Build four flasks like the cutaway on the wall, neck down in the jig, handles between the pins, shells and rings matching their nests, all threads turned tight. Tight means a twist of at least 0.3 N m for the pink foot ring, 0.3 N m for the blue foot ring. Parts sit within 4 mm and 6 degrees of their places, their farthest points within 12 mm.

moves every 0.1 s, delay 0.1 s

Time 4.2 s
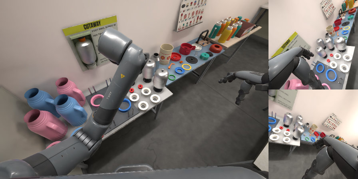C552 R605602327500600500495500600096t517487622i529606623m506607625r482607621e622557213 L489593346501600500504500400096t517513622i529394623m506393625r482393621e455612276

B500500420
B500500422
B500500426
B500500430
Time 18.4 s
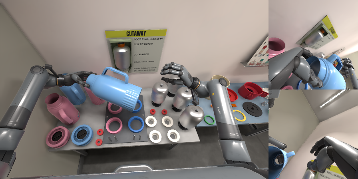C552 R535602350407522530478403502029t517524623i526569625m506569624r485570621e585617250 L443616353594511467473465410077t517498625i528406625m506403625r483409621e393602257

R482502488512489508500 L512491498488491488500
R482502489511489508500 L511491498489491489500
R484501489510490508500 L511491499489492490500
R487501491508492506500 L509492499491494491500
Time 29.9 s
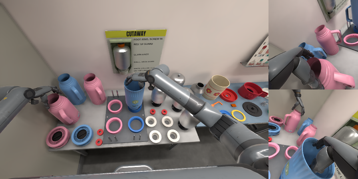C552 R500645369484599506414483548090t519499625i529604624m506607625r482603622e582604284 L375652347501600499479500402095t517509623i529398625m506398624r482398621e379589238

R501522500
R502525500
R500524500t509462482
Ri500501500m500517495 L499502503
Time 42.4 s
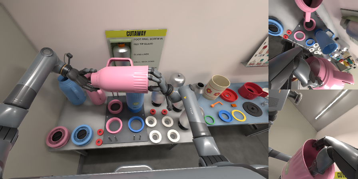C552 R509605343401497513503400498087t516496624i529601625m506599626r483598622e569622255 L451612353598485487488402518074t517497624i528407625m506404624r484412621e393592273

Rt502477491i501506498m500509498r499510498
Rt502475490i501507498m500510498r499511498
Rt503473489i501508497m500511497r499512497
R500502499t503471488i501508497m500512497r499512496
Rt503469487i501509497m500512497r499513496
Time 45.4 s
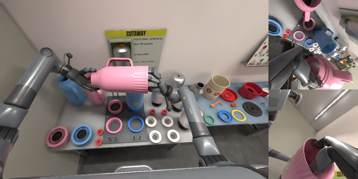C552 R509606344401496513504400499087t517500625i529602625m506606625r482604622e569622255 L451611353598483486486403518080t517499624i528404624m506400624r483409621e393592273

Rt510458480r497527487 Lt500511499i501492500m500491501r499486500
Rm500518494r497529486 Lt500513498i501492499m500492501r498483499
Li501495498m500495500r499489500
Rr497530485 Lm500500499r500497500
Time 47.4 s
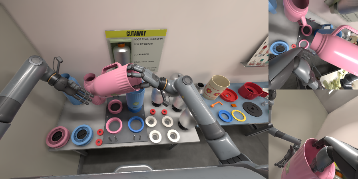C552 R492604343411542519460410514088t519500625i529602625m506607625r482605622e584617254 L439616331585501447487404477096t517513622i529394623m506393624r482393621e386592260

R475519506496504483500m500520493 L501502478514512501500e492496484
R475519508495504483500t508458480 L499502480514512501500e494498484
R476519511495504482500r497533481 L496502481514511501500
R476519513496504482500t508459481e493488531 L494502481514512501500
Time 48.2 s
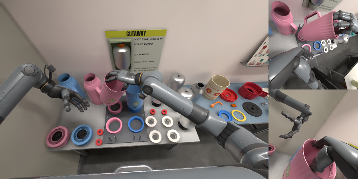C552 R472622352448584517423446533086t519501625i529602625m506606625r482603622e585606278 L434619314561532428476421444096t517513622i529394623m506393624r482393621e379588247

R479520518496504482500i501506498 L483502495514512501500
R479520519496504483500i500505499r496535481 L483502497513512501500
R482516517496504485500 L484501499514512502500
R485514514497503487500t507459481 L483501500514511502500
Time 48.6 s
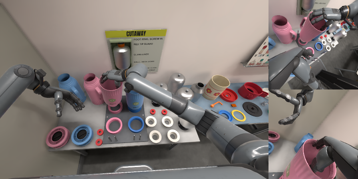C552 R464631360472595512414470540089t519499625i529603624m506606625r482604622e570605289 L426621312548548427466433434096t517513622i529394623m506393624r482393621e378586243

R488512511498502489500i500504499 L484501500514511501500
R490509510498502491500i500505498 L485501501514512501500
R494505506499502494500 L485501502514512502500
R499501502500501498500 L485500503514512502500
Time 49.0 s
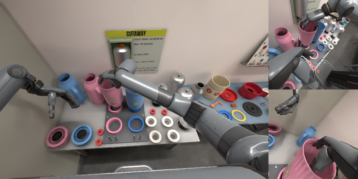C552 R460636365488599509412486545089t519499625i529604624m506607625r482604622e559600296 L418622313534565432455448428096t517513622i529394623m506393624r482393621e377585240

R501500500i501506498 L486500503514512501500
L486500502514512501500
L486501502514511501500
Ri501507497 L486501503514511502500
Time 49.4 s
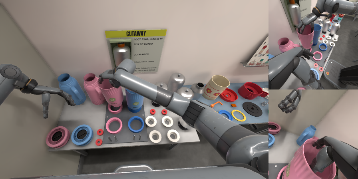C552 R460636365489599509412486545086t519502626i529604624m506607625r482604622e557600297 L411622315522579442442463427096t517513622i529394623m506393624r482393621e377585238

Rt507455479i501506497 L486501503514512502500
Rt507454479m500520492 L487500503514512501500
Rt507456479i500504499 L487501503514512501500
Ri500501500 L487500503514512502500
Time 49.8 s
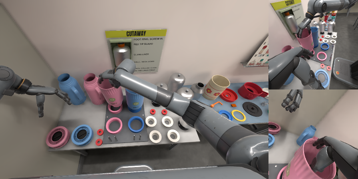C552 R460636365489599509412486545090t519500625i529605623m506607625r482604622e558600297 L405623317512590458430478432096t517513622i529394623m506393624r482393621e377585235

Ri500499501 L487501503514511502500
Ri500497501 L488501503514511501500
Rt507458480i500496502 L487501503514512501500
Ri500499501 L487501503514512502500
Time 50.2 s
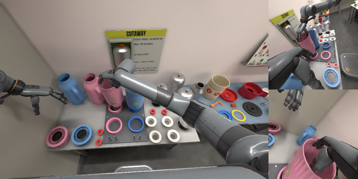C552 R460636365489599509412486545089t518499625i529603624m506607625r482604622e557600297 L399624319505597477419490442096t517513622i529394623m506393624r482393621e378587232

Ri500503499m500520493 L488501502513511502500
Ri500504499 L490501501512510501500
Rt507459480 L493501501509507501500
L495500501506504501500
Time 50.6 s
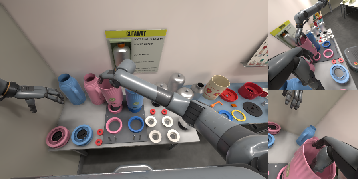C552 R460636365489599509412486545089t518499625i529603625m506607625r482604622e557600297 L394625321501600496411499454096t517513622i529394623m506393624r482393621e379589229

Rt507459481i500503499 L497500501
Ri500504499m500519493 L499500500501501500500
L501500500500501500500
Ri501505498
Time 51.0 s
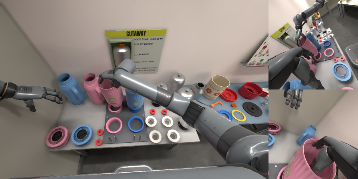C552 R460636365489599509412486545089t518499625i529603624m506607625r482604622e557600297 L393625321500600500410500457096t517513622i529394623m506393624r482393621e380589228

hold
Ri501506498
Ri501507497
Ri501507497
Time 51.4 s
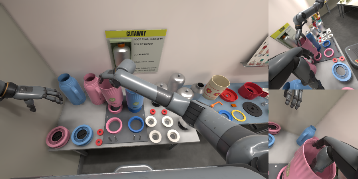C552 R460636365489599509412486545089t518499625i529603624m506607625r482604622e557600297 L393625321500600499410500457096t517513622i529394623m506393624r482393621e380589228

Rt508460481i501507497
Ri501508497
hold
hold
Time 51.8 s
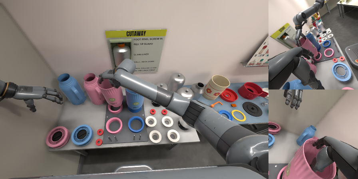C552 R460636365489599509412486545090t519500625i529605624m506608625r482605622e557600297 L393625321500600499410500457096t517513622i529394623m506393624r482393621e380589228

Rt507459481m500517494
Ri501508497
hold
Ri501507496
Ri501506497m500516494
Rr497533481
Ri500501500
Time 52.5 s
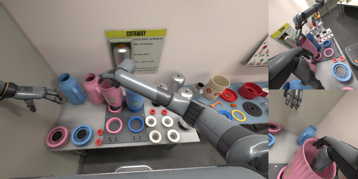C552 R460636365489599509412486545090t519500626i529606623m506608625r482605622e557600297 L393625321500600499410500457096t517513622i529394623m506393624r482393621e380589228

Ri500499501m500515494
Rt507459482i500497502
Ri499495502m500515495
Ri500496501
Ri500499500
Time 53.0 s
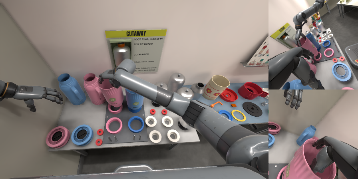C552 R460636365489599509412486545088t518499625i529602625m506605625r482603622e557600297 L393625321500600499410500457096t517513622i529394623m506393624r482393621e380589228

Rt508461482i500504499
Ri501505499m500519494
Ri500504499
Ri500504499
Ri501505498
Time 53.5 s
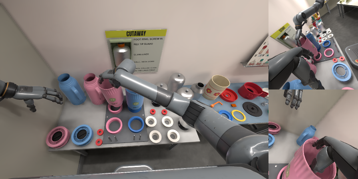C552 R460636365489599509412486545089t518498625i529602625m506605625r482603622e557600297 L393625321500600499410500457096t517513622i529394623m506393624r482393621e380589228

Rm500519494
Ri501506497
Ri501507497
Ri501508497m500519493
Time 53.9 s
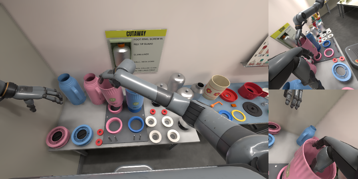C552 R460636365489599509412486545089t518498625i529602625m506606625r482603622e557600297 L393625321500600499410500457096t517513622i529394623m506393624r482393621e380589228

Ri501509496
Rt508462482
Ri501510496
Rt507460482i501510496
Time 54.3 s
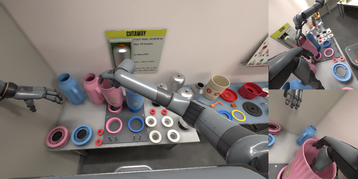C552 R460636365489599509412486545089t519499625i529603625m506607625r482604622e557600297 L393625321500600499410500457096t517513622i529394623m506393624r482393621e380589228

R500500500499500502500i501510496
R500501500498501505500
R500502500497501506500i501510496m500516494
R500502500497500505500
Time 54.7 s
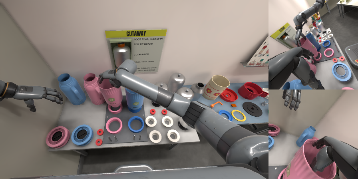C552 R459637365484599507413483546087t519503626i529604624m506608625r482605621e558601296 L393625321500600499410500457096t517513622i529394623m506393624r482393621e380589228

R500500500499500503500i501510496
Ri501511495
Rt507457481m500515494
R500500500
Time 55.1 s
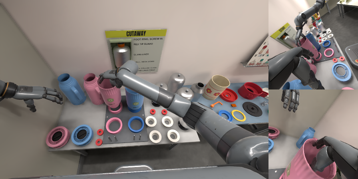C552 R459637365481598505414480546089t519501626i529605624m506608624r482605621e558601295 L393625321500600499410500457096t517513622i529394623m506393624r482393621e380589228

Ri501512495
hold
Ri501513494m500516495
Rt507455480
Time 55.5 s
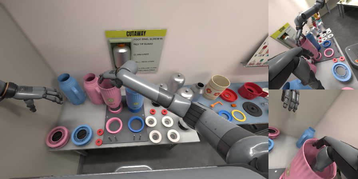C552 R459637365481598505414480546085t519504626i529604624m506607624r482605621e558601295 L393625321500600499410500457096t517513622i529394623m506393624r482393621e380589228

Rt507454480i501514494m500515495
Rt507454479
R500499499t507456479i502514493
Ri502515493
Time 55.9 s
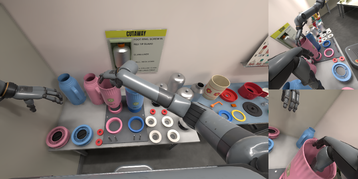C552 R459637365481598505414480546089t519500626i529604624m506608624r482605621e558601295 L393625321500600499410500457096t517513622i529394623m506393624r482393621e380589228

hold
Rm500514496
hold
Ri502516493
hold
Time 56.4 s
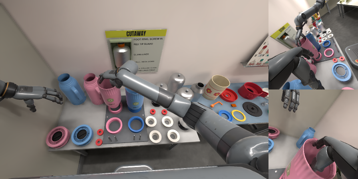C552 R459637365481598505414480546090t519501626i529605624m506609625r482605621e558601295 L393625321500600499410500457096t517513622i529394623m506393624r482393621e380589228

Rm500512496
R500503500t507457480
R501508500499501499500m500511496
R501512499t507458481i502515493
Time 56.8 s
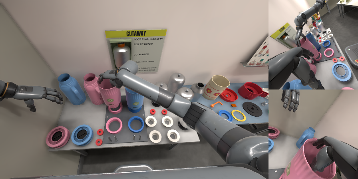C552 R459638365481598505414480546090t519501625i529606623m506609625r482605621e558601295 L393625321500600499410500457096t517513622i529394623m506393624r482393621e380589228

R501515499m500511496
R501517500t507459481i501513494m500511496
R501517500i501511495
R500517500t507459482i501509497
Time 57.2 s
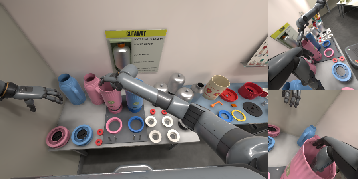C552 R459644365482598504414482547090t519500626i529605623m506607625r482605621e557603294 L393625321500600499410500457096t517513622i529394623m506393624r482393621e380589228

R500515499i501506498m500511497
R500512500i500504499
R501510500i501506497
R501506499i500505498
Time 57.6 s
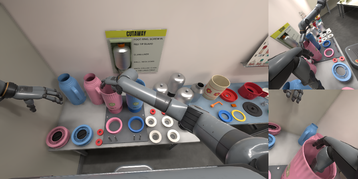C552 R459651365481598505414481547088t519500625i529604624m506606625r482604622e556604293 L393625321500600499410500457096t517513622i529394623m506393624r482393621e380589228

R501502499i500503499m500513496
Rt507459481i500500501
Ri500498501
Ri500498501
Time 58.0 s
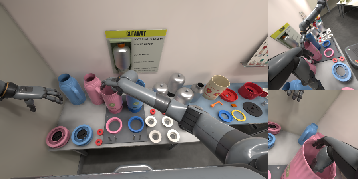C552 R459652365481598505414480547089t518499625i529603624m506606625r482603622e556604293 L393625321500600499410500457096t517513622i529394623m506393624r482393621e380589228

Ri500499500
Ri500503500m500514496
Ri500504499
hold
Ri500503499m500514495
Ri500504499
hold
Ri501505498
Rt501488496i499494500m500500499r499507497
R500500500499500499500t499501498i499488501m500491500r501494499
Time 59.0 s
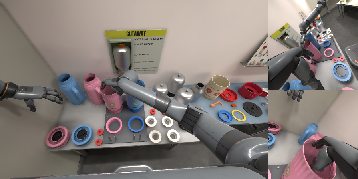C552 R459652365481598505414481547089t518499625i529603624m506606625r482604621e556604292 L393625321500600499410500457096t517513622i529394623m506393624r482393621e380589228

Rt499504498i499486501m500488500r501490500
Rt499503498i499488500m500487500r501487500
R500499500t499503499i499490500m500488500r501487500
Rt499503498i499490500m500488500r501488500
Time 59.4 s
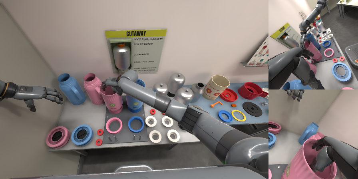C552 R459652365482598505414482547073t517503625i527590625m506595625r483595621e556604293 L393625321500600499410500457096t517513622i529394623m506393624r482393621e380589228

Rt500509500i500496500m500488500r501489500
Rt500510500i500496500m500495500r500495500
Rt500504500m500496500r500496500
Rt500503500
